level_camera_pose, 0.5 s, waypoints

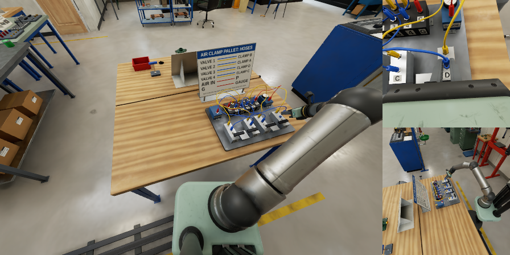R 594 606 541, -18 77 61, 96 0 29, 14. Base. Head 0 55. Camera 714, 0 82 58, 100 0 0
R648652385482577561596500529014 B500500500 E500500

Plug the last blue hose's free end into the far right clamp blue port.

R648653385482577561596500529000
